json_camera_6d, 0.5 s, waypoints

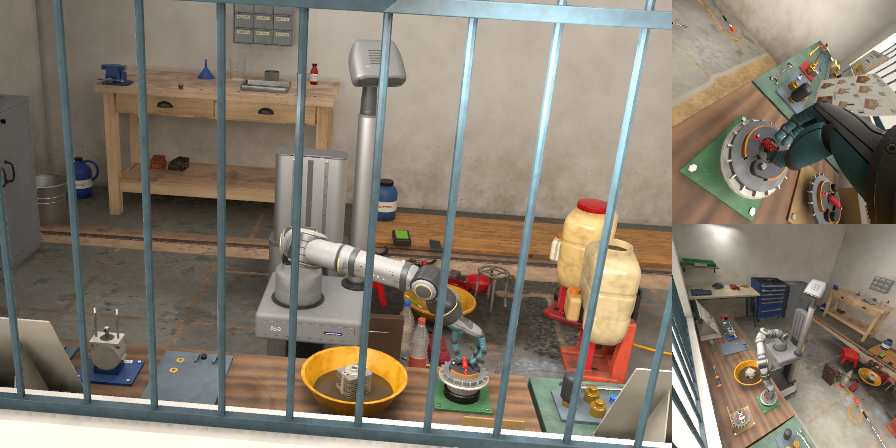R 301 309 1748, -5 93 36, 100 7 -4, 18, tips 13 24 105, 17 54 105, 3 54 105. Base. Camera 1796, 5 -93 -35
{"arm": {"position": [0.301, 0.309, 1.748], "rotation": [0.061, -0.352, 0.934, 0.997, 0.070, -0.038], "gripper": 0.018, "thumb": [0.013, 0.024, 0.105], "index": [0.017, 0.054, 0.105], "middle": [0.003, 0.054, 0.105]}, "base": [0.000, 0.000, 0.000]}

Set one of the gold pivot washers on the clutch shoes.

{"arm": {"position": [0.292, 0.281, 1.740], "rotation": [0.061, -0.352, 0.934, 0.997, 0.071, -0.038], "gripper": 0.018, "thumb": [0.013, 0.024, 0.105], "index": [0.017, 0.054, 0.105], "middle": [0.003, 0.054, 0.105]}, "base": [0.000, 0.000, 0.000]}
